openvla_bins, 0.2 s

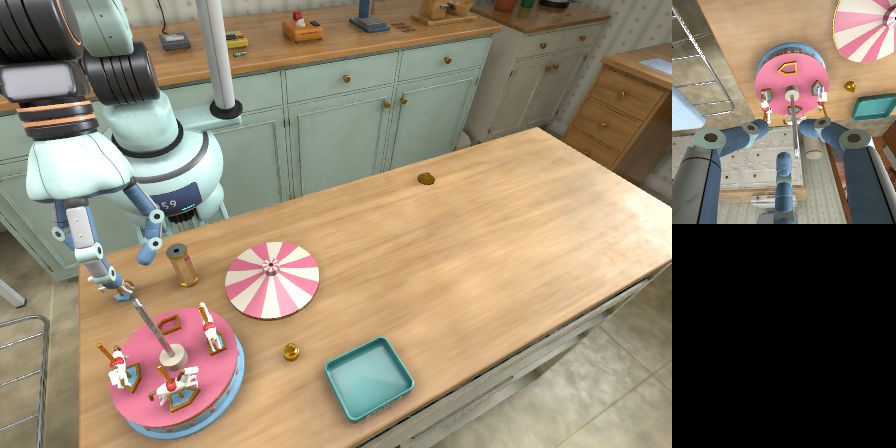R -254 47 412, 10 91 40, 97 0 -24, 40, tips 0 -28 147, 24 14 147, -24 14 147. Base. Camera 548, 3 -70 -71

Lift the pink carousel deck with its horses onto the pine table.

138 129 119 120 104 115 71 128 128 128 128 128 128 128 128 128 128 128 128
